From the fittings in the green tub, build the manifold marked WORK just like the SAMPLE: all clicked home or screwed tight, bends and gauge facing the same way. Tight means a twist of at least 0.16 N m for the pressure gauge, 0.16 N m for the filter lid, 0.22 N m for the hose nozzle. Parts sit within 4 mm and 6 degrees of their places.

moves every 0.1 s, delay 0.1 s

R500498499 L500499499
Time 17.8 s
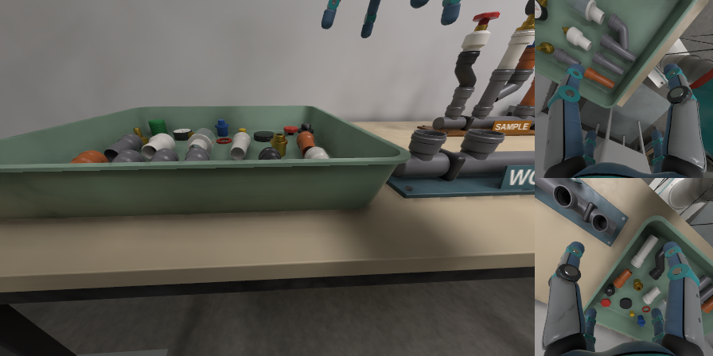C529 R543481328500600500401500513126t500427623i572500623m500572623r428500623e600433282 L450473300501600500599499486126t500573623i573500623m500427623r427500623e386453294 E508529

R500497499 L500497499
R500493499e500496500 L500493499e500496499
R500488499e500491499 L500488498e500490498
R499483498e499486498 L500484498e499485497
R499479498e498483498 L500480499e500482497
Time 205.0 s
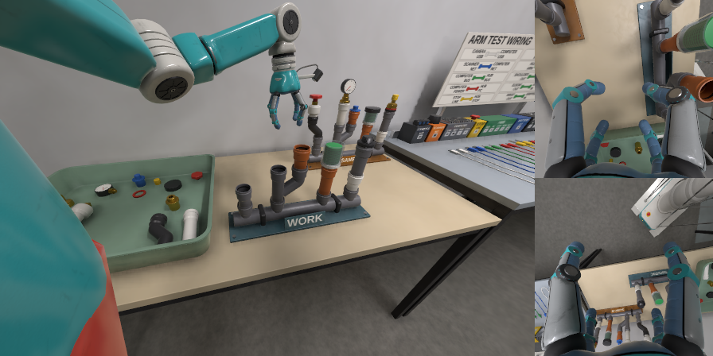C533 R593482289500600500427500568126t500427623i572500623m500572623r428500623e609437218 L516536385512599497576489436070t500541623i542500623m500459623r459500623e457500343 E543533

L449515508498489500500
L449515507498489501500
L450516506498489501500
L450516505499488501500
L449516504499488501500
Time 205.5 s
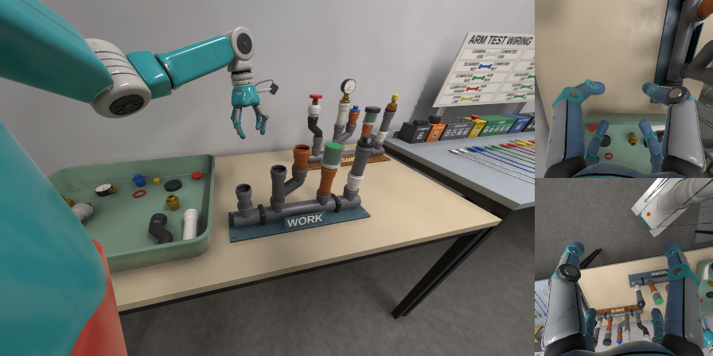C533 R593482289500600500427500568126t500427623i572500623m500572623r428500623e609437218 L489545389512599496588488455070t500541623i542500623m500459623r459500623e436506340 E543533

L449517503499488502500
L450517502499488502500
L450517501499488502500
L450518500499487502500e469500487
L450519499499487502500
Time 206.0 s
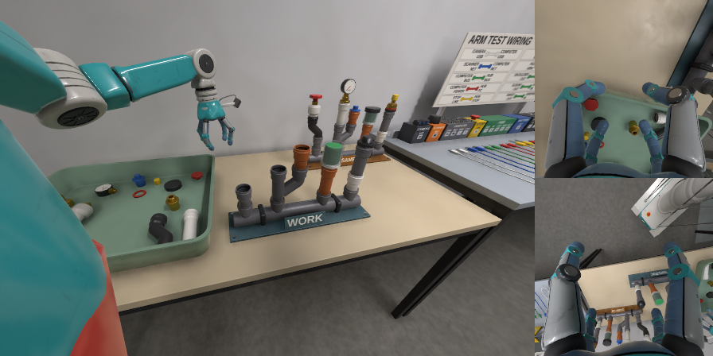C533 R593482289500600500427500568126t500427623i572500623m500572623r428500623e609437218 L462555391509600497597490476070t500541623i542500623m500459623r459500623e418509333 E543533

L450519499500487502500
L450519498500487503500
L451519497500486503500
L453519497501486503500
L457519496501486504500
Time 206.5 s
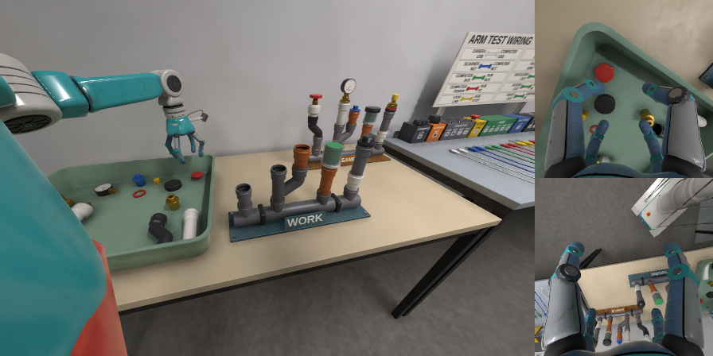C533 R593482289500600500427500568126t500427623i572500623m500572623r428500623e609437218 L435566390505600498600495502070t500541623i542500623m500459623r459500623e405509325 E543533

L463517496500487503500
L472515497501489503500
L480512497501492502500
L490507498500496501500
L496502499500498501500
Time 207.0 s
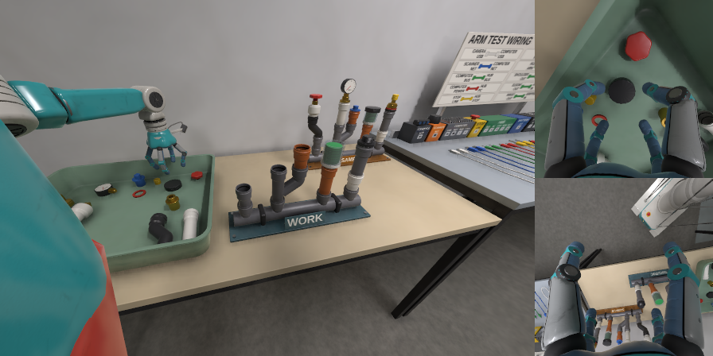C533 R593482289500600500427500568126t500427623i572500623m500572623r428500623e609437218 L419575388501600499598500522070t500541623i542500623m500459623r459500623e399511320 E543533

hold
L500499499500500500500
hold
hold
L498510497
L496522495
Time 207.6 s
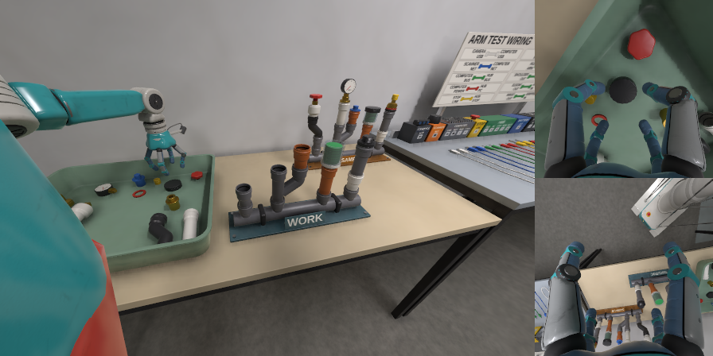C533 R593482289500600500427500568126t500427623i572500623m500572623r428500623e609437218 L419576388500600500597500523070t500541623i542500623m500459623r459500623e399511320 E543533

L496529495501501500500
L498529497
L499524498
L500518499
L500509500
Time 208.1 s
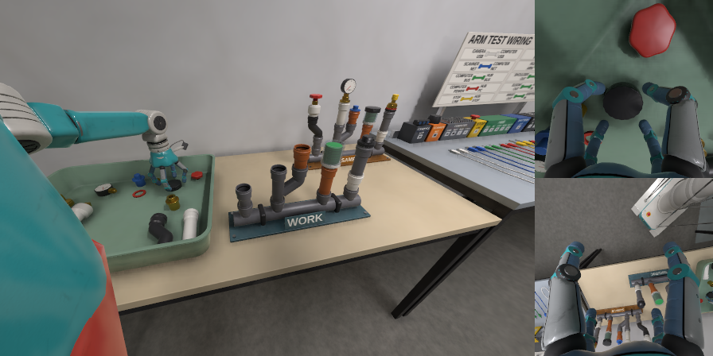C533 R593482289500600500427500568126t500427623i572500623m500572623r428500623e609437218 L418591386500600500598500522070t500541623i542500623m500459623r459500623e403517318 E543533

hold
hold
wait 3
L500499500
L500501500
L500502500
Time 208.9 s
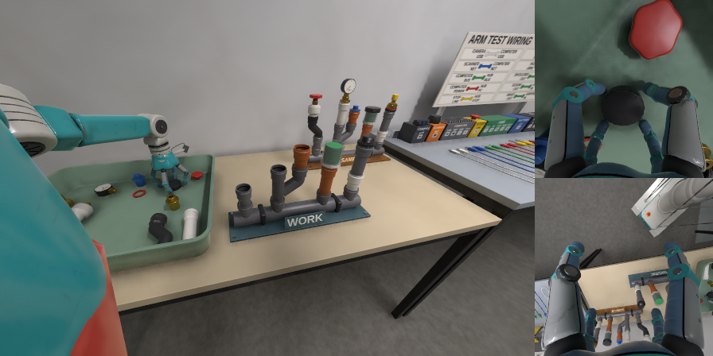C533 R593482289500600500427500568126t500427623i572500623m500572623r428500623e609437218 L418593387500600500598500522070t500541623i542500623m500459623r459500623e405518318 E543533

L500501500500499500500
L500501500
L500502499500500500500
L500499500
hold
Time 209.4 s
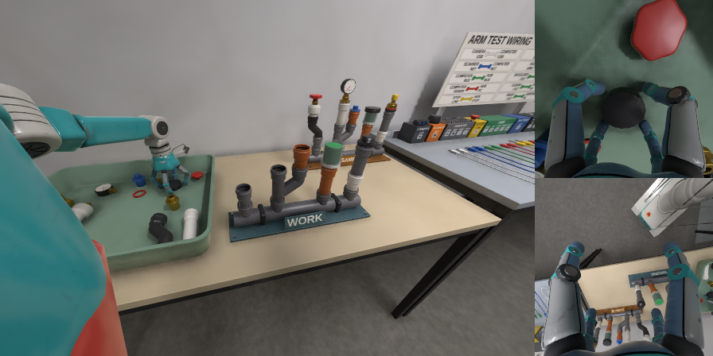C533 R593482289500600500427500568126t500427623i572500623m500572623r428500623e609437219 L418594387500600500597500522070t500541623i542500623m500459623r459500623e405518319 E543533

hold
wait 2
L499499499
hold
L499498499
L500497499
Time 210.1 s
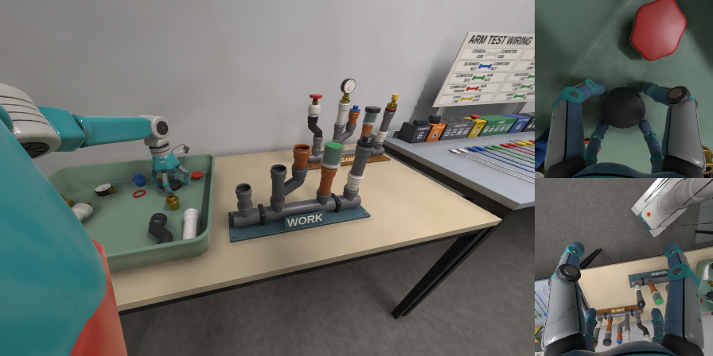C533 R593482289500600500427500568126t500427623i572500623m500572623r428500623e609437218 L418594387500600500597500522070t500541623i542500623m500459623r459500623e405518319 E543533

L500496500
hold
hold
hold
Lt500495500i495500500m500505500r505500500
hold
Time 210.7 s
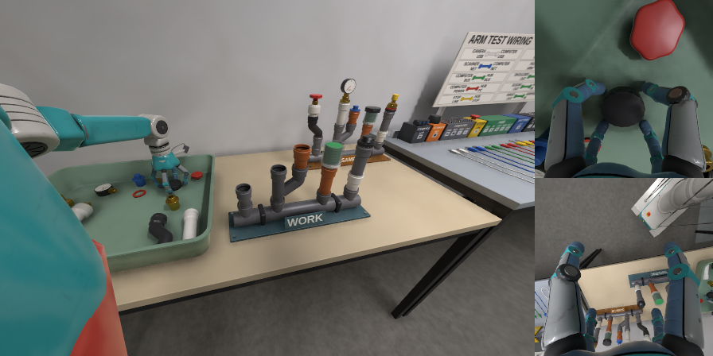C533 R593482289500600500427500568126t500427623i572500623m500572623r428500623e609437218 L418593387500600500597500522069t500541623i542500623m500459623r458500623e405518319 E543533

Lt500495500m500505500r505500500
Lt500495500i495500500m500505500r505500500
Lt500495500m500505500r505500500
Lt500495500i495500500m500505500r506500500
Lt500501500i499500500m500499500r506500500
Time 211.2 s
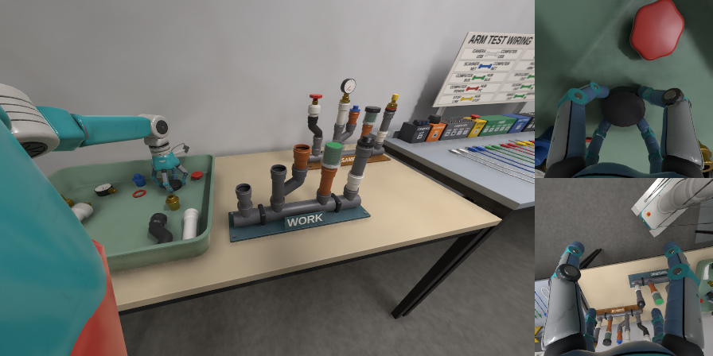C533 R593482289500600500427500568126t500427623i572500623m500572623r428500623e609437218 L418593387500600500597500522055t500534623i535500623m500465623r466500624e405518319 E543533

Lt500495499i493500499m500508498r508500498
Lt500485495i479500493m500522492r521500492
Lt500476490i467500485m500534485r532500484
Lt500474489i464500483m500535483r534500482
L499499499t500475489
Li466500484
hold
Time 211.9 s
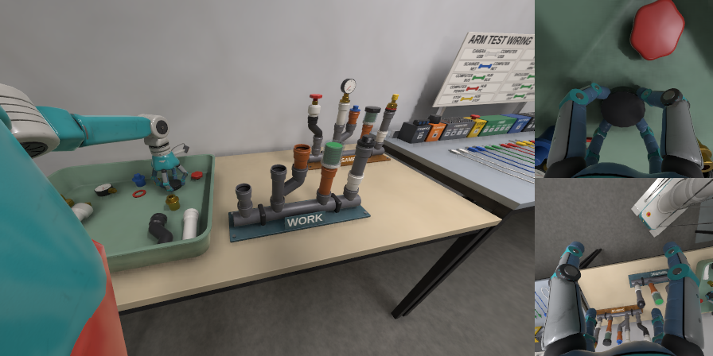C533 R593482289500600500427500568126t500427623i572500623m500572623r428500623e609437218 L418593387500600500597500522051t500532622i533500622m500467622r469500623e405518318 E543533

hold
L500484500
L500469499
L500458497502503495500
L502454493504505490500
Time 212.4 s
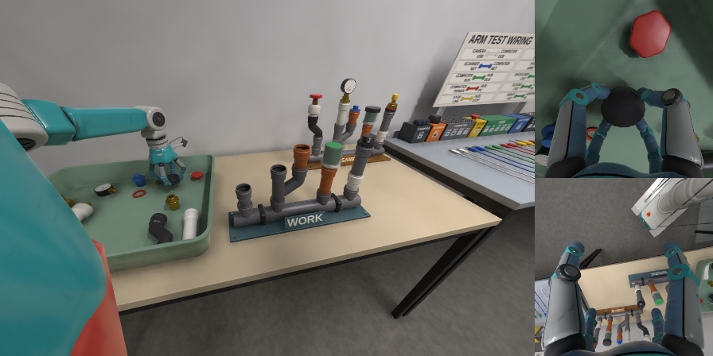C533 R593482289500600500427500568126t500427623i572500623m500572623r428500623e609437218 L418583386503600502598497521051t500532622i533500622m500467622r469500623e399515316 E543533

L505452488505507488500
L510451485506509488500
L515451482506509489500
L518452481506509489500
L522455481506509491500
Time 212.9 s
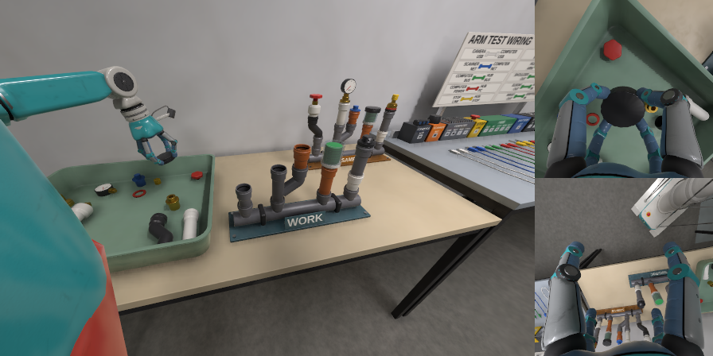C533 R593482289500600500427500568126t500427623i572500623m500572623r428500623e609437219 L423559380522597510597477506051t500532622i533500622m500467622r469500623e387510308 E543533

L527458481506509492500
L531460481505508493500
L533463481505508495500
L536466482505509496500
L540468483505509497500
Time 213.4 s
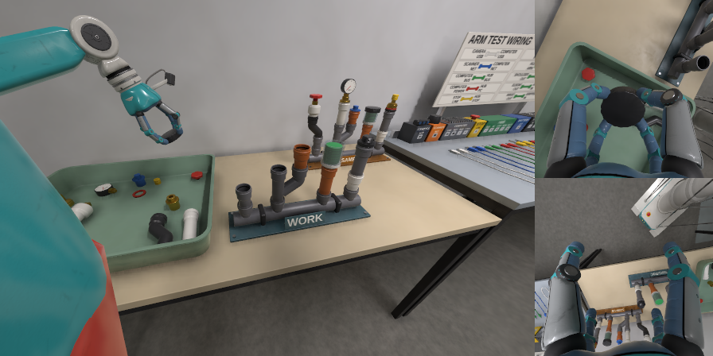C533 R593482289500600500427500568126t500427623i572500623m500572623r428500623e609437219 L439538370536592516593466487051t500532622i533500622m500467622r469500623e383508302 E543533

L543471485504508498500e506492517
L545474486504508500500
L546478486504509501500
L547480487503509501500m501534484r533500484
L548483488503508502500m501534484
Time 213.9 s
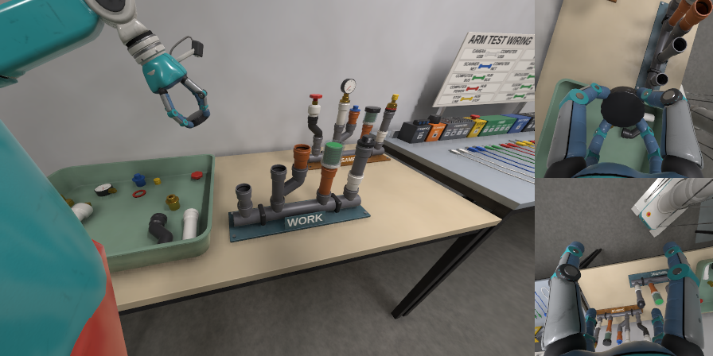C533 R593482289500600500427500568126t500427623i572500623m500572623r428500623e609437218 L466524362539590517589468468051t500532622i533500622m500467622r469500623e389502316 E543533

L550485489503508503500m501534484
L551488491502508504500m501534484
L551490492501508504500m501534484
L551493493501508505500m501534484
L552495493501508506500m502534484
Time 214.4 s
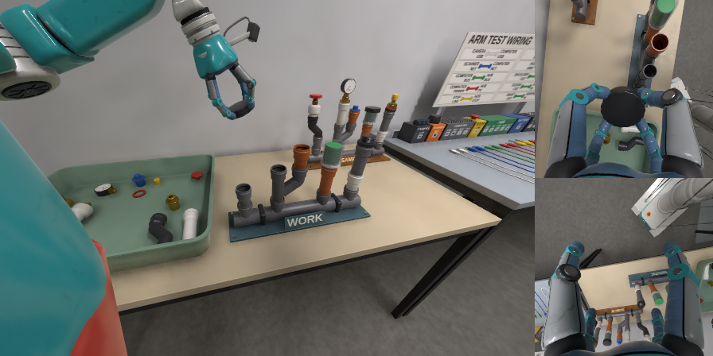C533 R593482289500600500427500568126t500427623i572500623m500572623r428500623e609437218 L491519357535593515586475455051t500532622i533500622m500467622r469500623e405497332 E543533

L553497494500508506500m502534484
L553499495500509506500m502534484
L553502496500509507500m502534484
L552504496499509509500m502534484
L552508496498509510500m502534484e561490505
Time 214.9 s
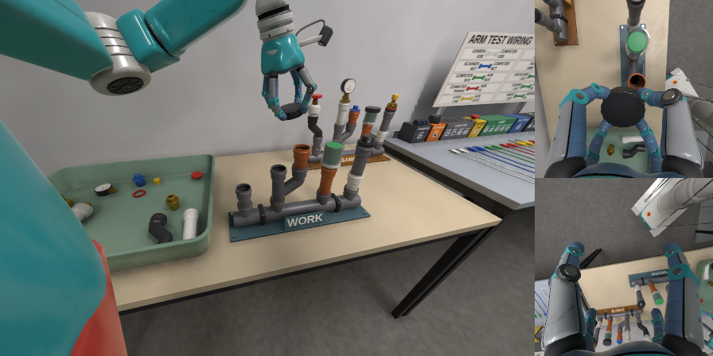C533 R593482289500600500427500568126t500427623i572500623m500572623r428500623e609437218 L520520354524597510580486442051t500532622i533500622m500467622r469500623e438497344 E543533

L550510498498509510500m502534484e557485501
L544512499498509510500m502534484e553487496
L536514500497509510500m502534484
R499499499 L524516500497507508500m502534484
L513516500498505506500m502534484
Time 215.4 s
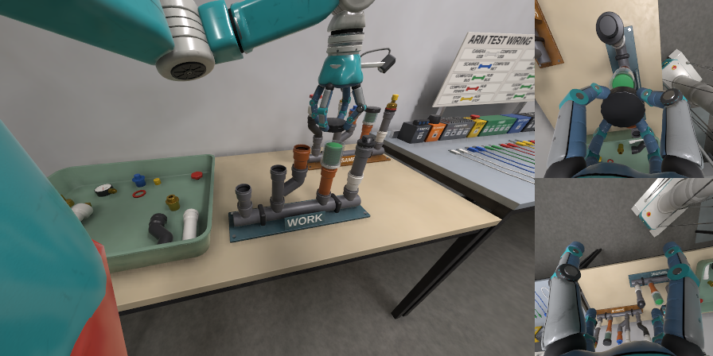C533 R593482289500600500427500568126t500427623i572500623m500572623r428500623e609437218 L543528354505600502571498429051t500532622i533500622m500467622r469500623e469491343 E543533

L505510500499503504500m502534484
L501503499m502534484
L500499499m502534484
Lm502534484
Lm502534484
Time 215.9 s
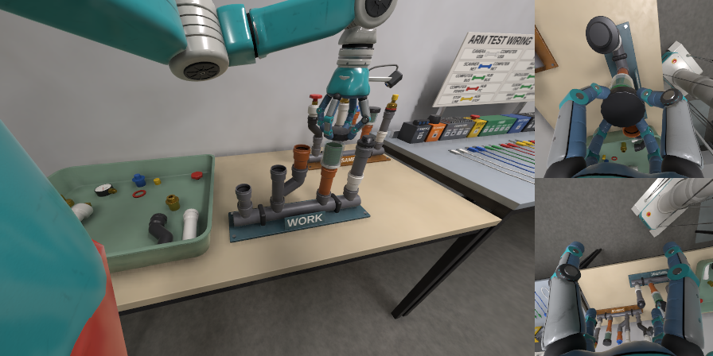C533 R593482289500600500427500568126t500427623i572500623m500572623r428500623e609437218 L546532354500600500568500427051t500532622i533500622m500467622r469500623e476491341 E543533

Lm502534484
Li465500483m502534484
L499500500m502534484
L499503500m502534484
L499504500m503534484
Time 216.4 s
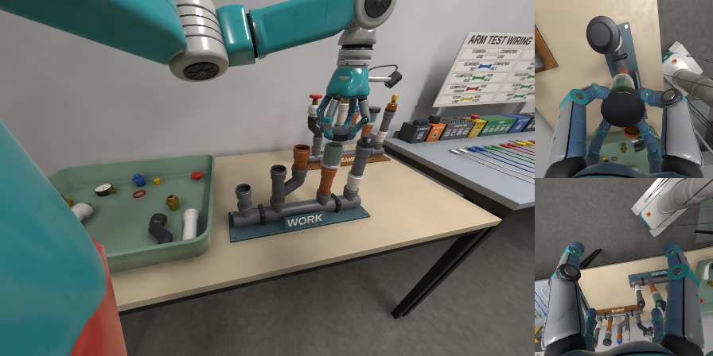C533 R593482289500600500427500568126t500427623i572500623m500572623r428500623e609437218 L546533354500600500568500427051t500532622i533500622m500467622r469500623e475492341 E543533

L499504500m503534484
L498504500m503534484
L498504500m503534484
L499504500m503534484
L499503500m503534484
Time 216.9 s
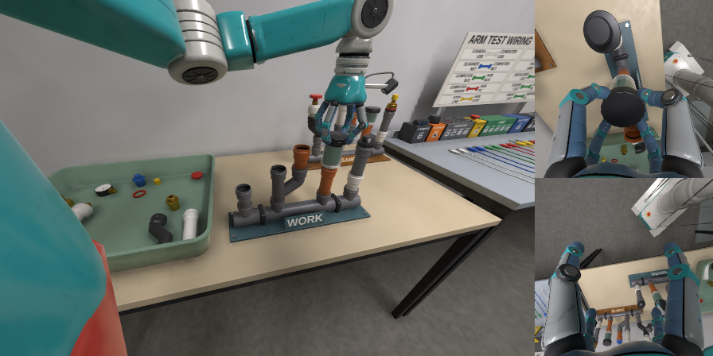C533 R593482289500600500427500568126t500427623i572500623m500572623r428500623e609437218 L546536354500600500568500427051t500532622i533500622m500467622r469500623e475493340 E543533

L499503499m503534484
L500503499m503534484
L500503499m503534484
L499498499m503535484
Lt500476490m503535484
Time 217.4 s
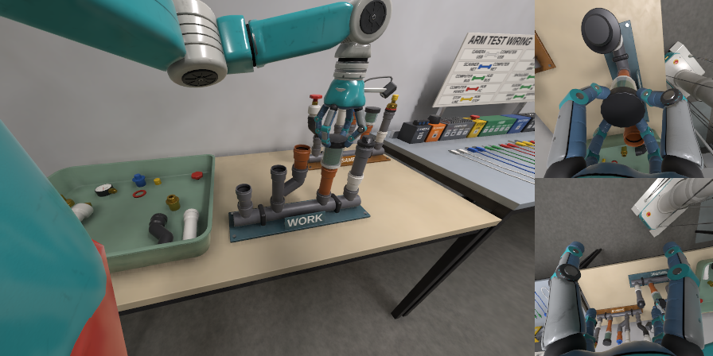C533 R593482289500600500427500568126t500427623i572500623m500572623r428500623e609437219 L546537354500600500568500427051t500531622i533500622m500467622r469500623e475494340 E543533

Lm503534484
Lm503534484
Lm503534484
Lm503534484
L500499500500504501500m503534484
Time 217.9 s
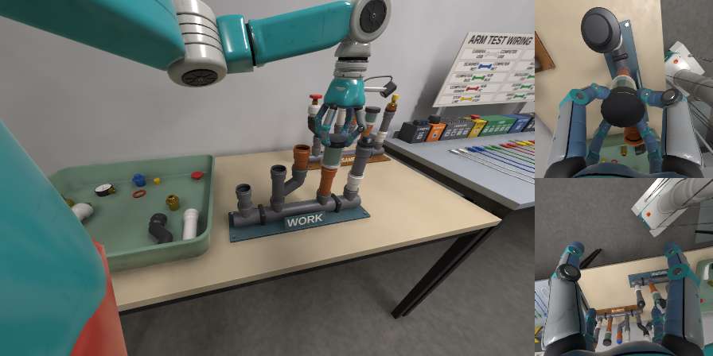C533 R593482289500600500427500568126t500427623i572500623m500572623r428500623e609437218 L545537354500600500568500427051t500531622i533500622m500467622r469500623e475494340 E543533

L500499500500522501500m503534484
L499499499500542500500m503534484
L498499499499551500500m503534484
L498499500500553501500m503534484
L499499500500553501500m503534484
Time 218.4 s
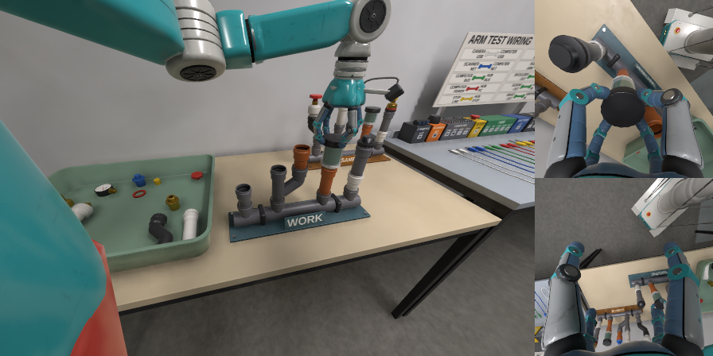C533 R593482289500600500427500568126t500427623i572500623m500572623r428500623e609437218 L545537354500600500514500401051t500531622i533500622m500467622r469500623e474492341 E543533

L499499499500553501500m503534484
L499499500500552501500m503534484
L499499500500553500500m503534484e498492503
L499500500500553500500m503534484r533499484
L499499500500553501500m503534484r533499484
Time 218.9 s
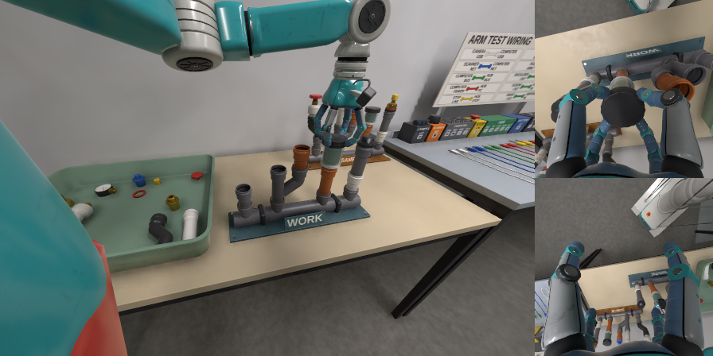C533 R593483289500600500427500568126t500427623i572500623m500572623r428500623e609437218 L545537355500600501425501434051t500531622i533500622m500467622r469500623e474489342 E543533

L499499500500553501500m503535484r533499484
L499499500500553501500i465499483m503535484r533499484
L499499500500553501500i465499483m503534484r533499484
L499499500500553501500i465499483m503535484r533499484
L499499500500553500500i465499483m504535484r533499484
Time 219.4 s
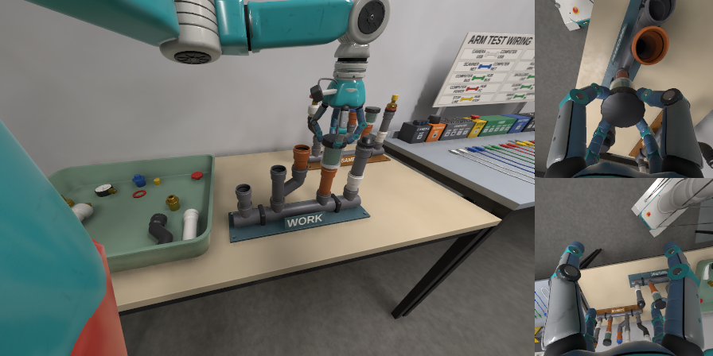C533 R593483289500600500427500568126t500427623i572500623m500572623r428500623e609437218 L546537355500600501403500526051t500531622i533500622m500467622r469500623e473486343 E543533

L500499499500553500500i465499483m504535484r533499484
L499499499500553501500i465499483m504535484r533499484e500494501
L499499499500553501500i466499483m504535484r533499484
L498499499500553501500i466499483m504535484r533499484
L498499499500552500500i466499483m504535484r533499484
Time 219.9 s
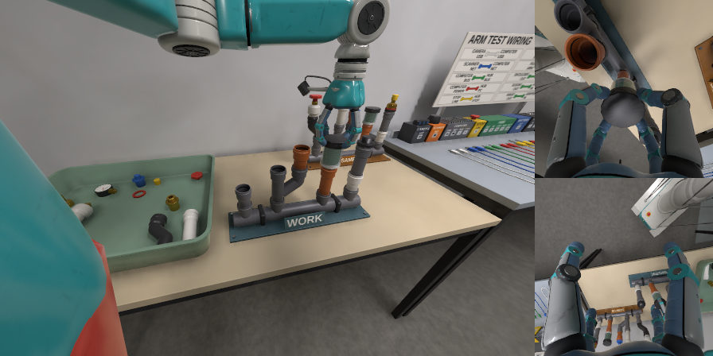C533 R593483289500600500427500568126t500427623i572500623m500572623r428500623e609437218 L546537355501600500468500595051t500531622i533500622m500467622r468500623e473484344 E543533

L498499499500552500500i466499483m504535484r533499484
L498498499500553500500i466499483m504535484r533499484
L498498499500553501500m503534484r534499484
L498498499500553501500m503534484r534499484e501493501
L497498499500553500500m503534484r534499484
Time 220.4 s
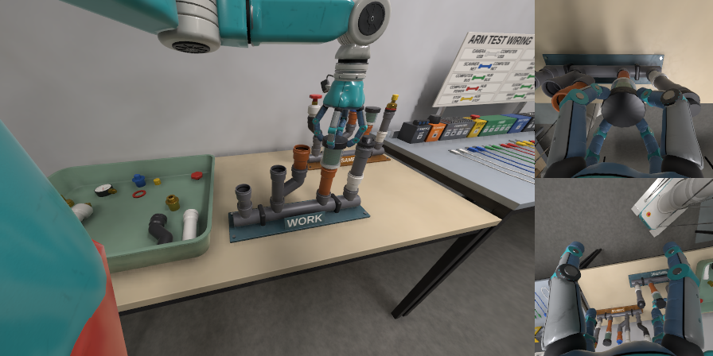C533 R593483289500600500427500568126t500427623i572500623m500572623r428500623e609437218 L546538354500600499561500579051t500532622i533500622m500467622r468500623e474482344 E543533

L497498499500549500500m504534484r533499484
L497498499500531500500i466499483m504534484r534499483
L497498499500512500500i466499483m504534484r534499483
Li466499483m504534484r533499483
Li466499483m504534484
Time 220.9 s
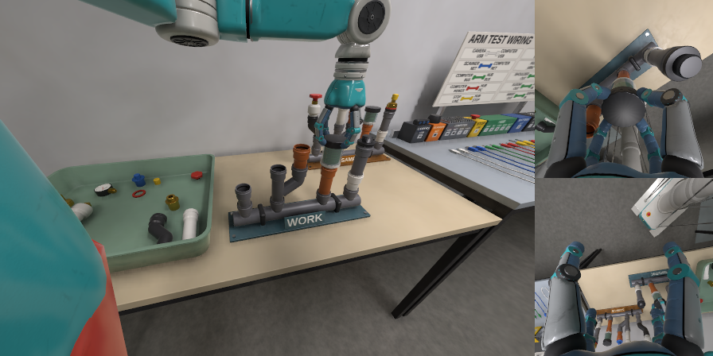C533 R593482289500600500427500568126t500427623i572500623m500572623r428500623e609437218 L546537354501600499595500532051t500532622i533500622m500467622r468500623e474480344 E543533

L499498499500500500500i466499483m504534484
Li466499483m504534484
Lm504534484r533499484
Li466499483m504534484r533499484
L499498499500500500500m504534484r533499484
Li466499483m504534484
Li466499483m504534484
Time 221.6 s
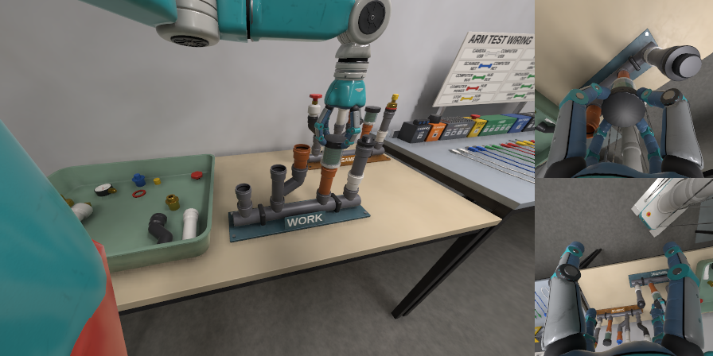C533 R593482289500600500427500568126t500427623i572500623m500572623r428500623e609437218 L546537354501600499595500532051t500532622i533500622m500467622r468500623e474480344 E543533

Li466499483m504534484
Lt500477490i467499485m502533485r532499485
Lt500488496i483500495m502517495r517500495
Lt500501500i500500501m500500501r500500501
Lt500502500i501500500m500499500r499500500
Lt500502500i502500500m500498500r498500500
Lt500503500i503500499m500497499r497500499
Lt500507500i508500500m500492500r491500499
Lt500507500i507500500m500493500
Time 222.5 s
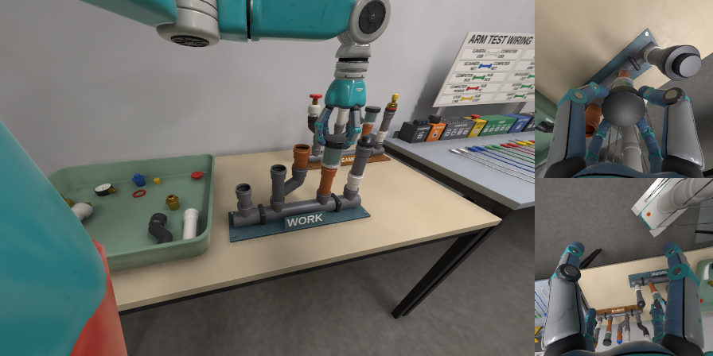C533 R593482289500600500427500568126t500427623i572500623m500572623r428500623e609437218 L546537354500600499595500532058t500535623i536500623m500465623r465500623e474480344 E543533

Lr494500500
Li502500500
hold
L499498499500485500500
L498498499500463500500
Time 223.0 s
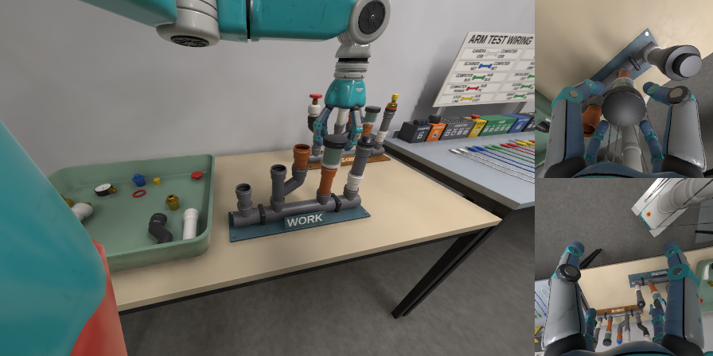C533 R593482289500600500427500568126t500427623i572500623m500572623r428500623e609437218 L546537354500600499592500540071t500542623i543500623m500458623r457500623e474480344 E543533

L497498499500449500500
L498499499500445500500
L499498499501445500500
L500498499501445500500
L499499499500445499500e500502500
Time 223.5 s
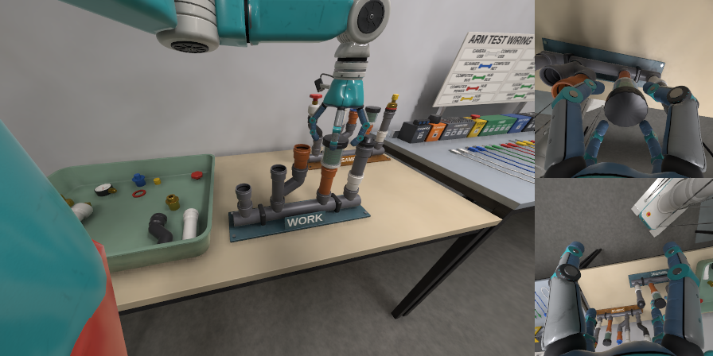C533 R593482289500600500427500568126t500427623i572500623m500572623r428500623e609437218 L546537354500600500527500596071t500542623i543500623m500458623r457500623e473482344 E543533

L499499500500444499500
L499498500500444500500
L500498499500445500500
L500498499500445500500
L499499499500445499500e500503500
